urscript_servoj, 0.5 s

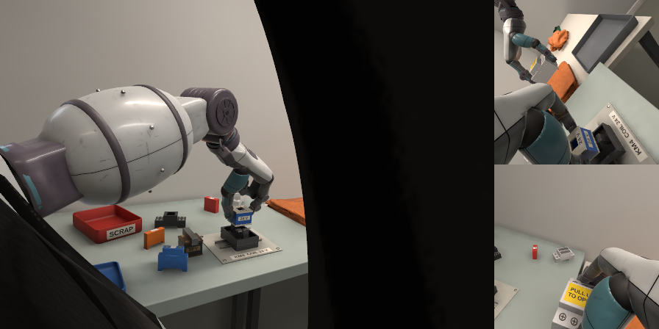R joints 89 67 -46 108 -106 65 -137, 764 -331 136, 1 35 -94, 100 0 1, 77, tips 22 11 154, 29 111 158, 6 105 155. L joints 102 28 -65 101 74 -66 -30, 757 -80 85, 35 0 -94, 0 100 0, 20, tips 22 -29 153, 23 -84 155, 9 -56 78. Torso joints 363. Base. Camera 215 243 301, 84 -51 -18, -51 -86 6
servoj([1.5520, 1.1660, -0.8026, 1.8808, -1.8540, 1.1277, -2.3992]) # right
rq_move(90) # right
set_thumb([0.022, 0.011, 0.154]) # right
set_index([0.029, 0.111, 0.158]) # right
set_middle([0.006, 0.105, 0.155]) # right
servoj([1.7807, 0.4971, -1.1409, 1.7655, 1.2896, -1.1501, -0.5268]) # left
rq_move(213) # left
set_thumb([0.022, -0.029, 0.153]) # left
set_index([0.023, -0.084, 0.155]) # left
set_middle([0.009, -0.056, 0.078]) # left
set_torso([0.363])
set_base([0.000, 0.000, 0.0000])

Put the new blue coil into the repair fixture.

servoj([1.5520, 1.1670, -0.8020, 1.8815, -1.8530, 1.1278, -2.3992]) # right
rq_move(122) # right
set_thumb([0.024, 0.055, 0.146]) # right
set_index([0.028, 0.100, 0.159]) # right
set_middle([0.006, 0.089, 0.153]) # right
servoj([1.7590, 0.5005, -1.1247, 1.7515, 1.3210, -1.1245, -0.5549]) # left
rq_move(246) # left
set_thumb([0.023, -0.050, 0.147]) # left
set_index([0.026, -0.063, 0.149]) # left
set_base([0.000, 0.000, -0.0001])
